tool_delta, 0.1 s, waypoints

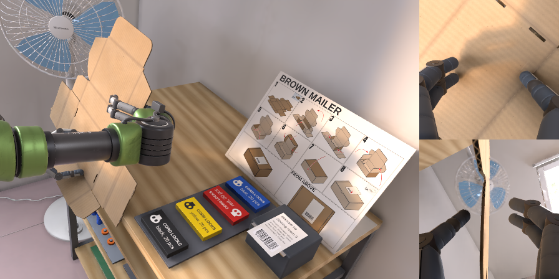R -129 445 764, -62 14 77, -77 -30 -56, 51, tips 0 -34 145, 12 34 146, -12 34 146. L -263 633 790, 95 7 29, 12 79 -60, 82, tips 0 50 146, 12 -48 147, -12 -48 146. Base. Camera 1433, 9 56 83, 99 -15 0

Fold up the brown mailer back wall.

R497507510502499493496t500503500i500498499m500497499 L498498507494496497501t500502500i500500500m500504501 B499500500
